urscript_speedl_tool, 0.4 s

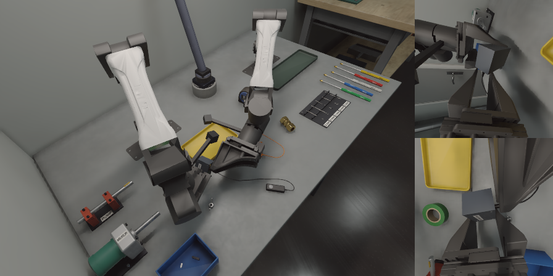R -56 572 341, 16 94 30, 86 2 -51, 39. L -16 540 345, -51 28 -81, 13 96 25, 26. Camera 626, -5 77 64, 100 7 0

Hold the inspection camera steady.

speedl(in_tool([0.002, -0.004, -0.001, 0.01, 0.01, 0.00]), a=5) # right
rq_move(155) # right
speedl(in_tool([0.020, 0.017, -0.069, -0.05, 0.03, -0.02]), a=5) # left
rq_move(168) # left
